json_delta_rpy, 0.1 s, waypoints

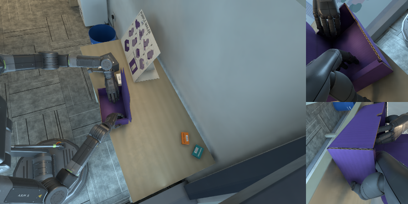R 552 14 806, 65 -5 -76, 7 100 -1, 5, tips 15 39 123, 21 58 125, 4 59 124, -13 59 121, -28 59 109. L 540 230 803, 5 8 -100, 3 100 8, 92, tips 15 5 124, 23 -95 126, 2 -109 126, -13 -99 122, -28 -97 106. Base. Camera 459 -435 1862, 27 44 -86, 94 -30 14

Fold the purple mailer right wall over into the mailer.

{"right": {"position": {"x": 1.7, "y": -2.3, "z": -2.3}, "rotation": {"roll": 0.9, "pitch": 8.9, "yaw": 0.3}, "grip": 0.00, "thumb": {"thumb_x": 2.0, "thumb_y": 15.9, "thumb_z": -6.6}, "index": {"index_x": -0.5, "index_y": -8.9, "index_z": -3.3}, "middle": {"middle_x": 0.0, "middle_y": -0.8, "middle_z": -1.0}, "ring": {"ring_x": 0.5, "ring_y": -2.5, "ring_z": -0.9}, "little": {"little_x": 0.0, "little_y": -1.0, "little_z": 0.0}}, "left": {"position": {"x": 0.6, "y": 0.4, "z": 38.3}, "rotation": {"roll": 1.3, "pitch": 0.0, "yaw": -0.1}, "grip": 0.94, "thumb": {"thumb_x": 0.1, "thumb_y": 0.0, "thumb_z": 0.0}, "index": {"index_x": -2.1, "index_y": -2.5, "index_z": -1.0}, "middle": {"middle_x": 2.1, "middle_y": 7.2, "middle_z": -0.4}, "ring": {"ring_x": 0.0, "ring_y": -0.2, "ring_z": 0.0}, "little": {"little_x": 0.0, "little_y": -1.5, "little_z": -0.5}}, "base": {"forward": -0.4, "left": -0.6, "turn_left": 0.0}}
